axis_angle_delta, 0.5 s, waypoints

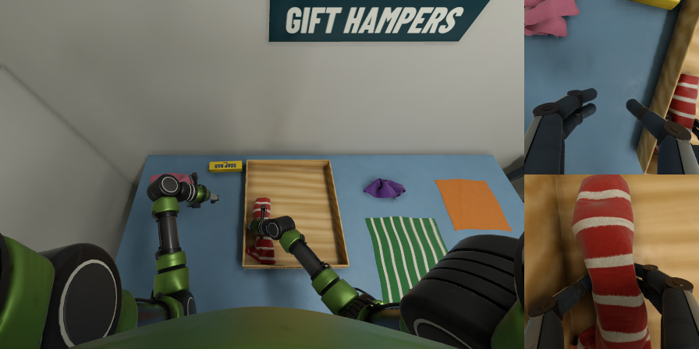R 381 -1 36, 31 -3 -95, -1 -100 3, 45, tips 0 -31 145, 12 30 146, -12 32 147. L 438 229 173, 17 -1 -99, 13 -99 3, 40, tips 0 29 146, 12 -28 147, -12 -28 147. Base. Head 0 60. Camera 98 0 993, 50 0 -87, 0 -100 0

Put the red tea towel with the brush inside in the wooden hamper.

right position: 0.4 0.7 -0.4; rotation: 1.00 0.06 -0.03 1.5; gripper: 3.1; thumb: 0.0 1.8 -0.5; index: 0.0 -1.4 -0.3; middle: 0.0 -1.5 -0.3
left position: 0.0 0.0 0.0; gripper: 4.1; thumb: 0.0 0.0 0.0; index: 0.0 0.0 0.0; middle: 0.0 -0.1 0.0
base: 0.0 0.0 0.0
head: -0.8 -0.2
